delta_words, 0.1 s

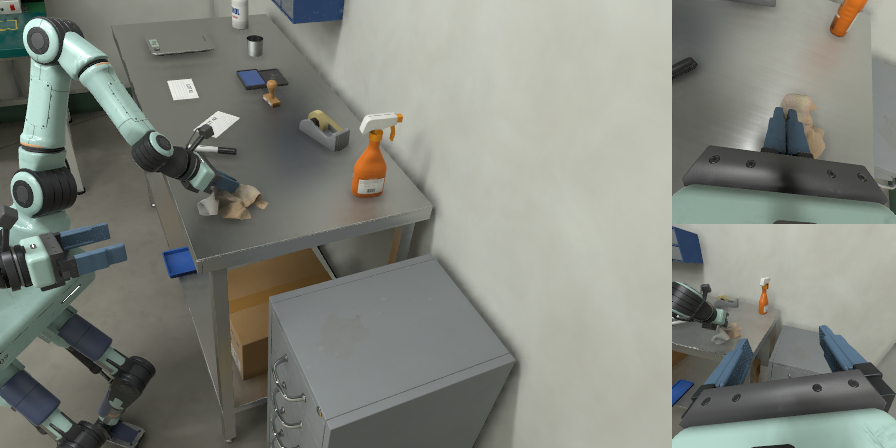R -315 651 669, 83 7 55, 54 -32 -78, 94. L -178 813 1059, 63 64 43, 57 0 -82, 6. Camera 1714, 6 65 76, 100 -9 0

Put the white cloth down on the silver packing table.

R right 0 L left 5 down 20 away 2 tipaway 0 close 1
